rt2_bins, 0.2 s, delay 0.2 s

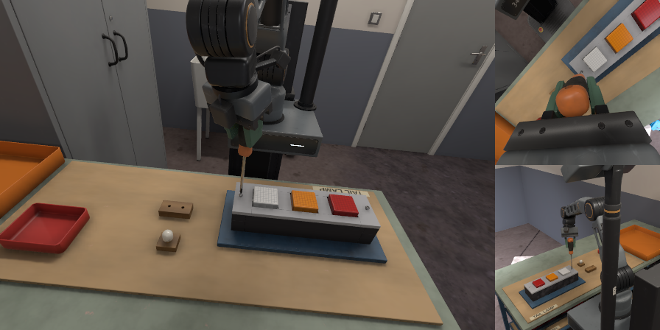R 475 -42 244, -32 18 -93, 53 85 -2, 32. Base. Camera 880 -28 461, -81 0 -58, -7 99 8

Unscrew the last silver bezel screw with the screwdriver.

0 126 128 128 128 128 42 252 128 128 128
